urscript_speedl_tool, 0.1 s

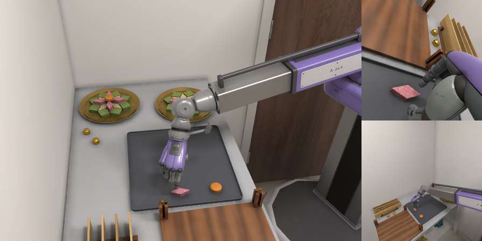R 7 876 818, 0 100 0, -24 0 -97, 16, tips 14 23 122, 15 72 123, 7 36 86, -9 31 78, -18 33 70. Camera 1753, 1 61 79, 100 -2 0

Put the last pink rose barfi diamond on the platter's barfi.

speedl(in_tool([0.043, 0.054, 0.070, 0.00, 0.00, 0.00]), a=5)
rq_move(210)
set_thumb([0.000, 0.000, 0.000])
set_index([0.000, 0.000, 0.000])
set_middle([0.000, 0.000, 0.000])
set_ring([0.000, 0.000, 0.000])
set_little([0.000, 0.000, 0.000])
